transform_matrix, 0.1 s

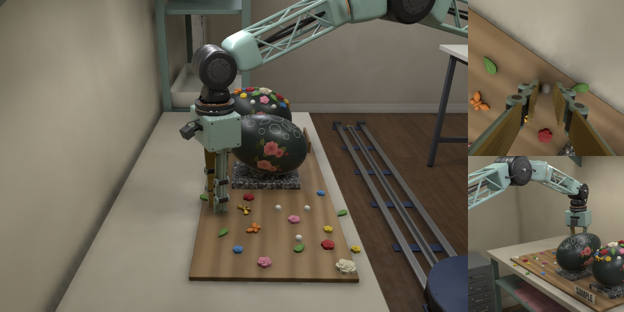R 1045 363 897, 0 0 -100, 46 -89 0, 27. Base. Camera 965 1257 1446, 4 -90 -43, -100 -4 -1
matrix: 0.890 0.456 0.004 1.045 0.456 -0.890 0.003 0.363 0.005 -0.001 -1.000 0.897; gripper: 0.027
base: 0.000 0.000 0.000

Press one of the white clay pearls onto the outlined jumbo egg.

matrix: 0.886 0.464 0.004 1.045 0.464 -0.886 0.003 0.363 0.005 -0.001 -1.000 0.913; gripper: 0.032
